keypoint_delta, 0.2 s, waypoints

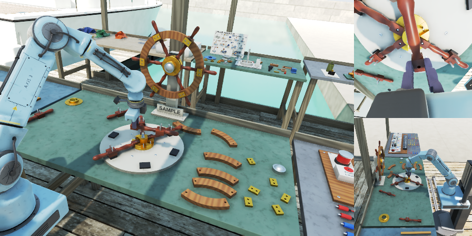R -137 526 900, 1 100 8, -17 8 -98, 21. Base. Camera 651, 4 48 88, 100 -8 0

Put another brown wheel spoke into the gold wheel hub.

R556513495505502480506499522 B500500500
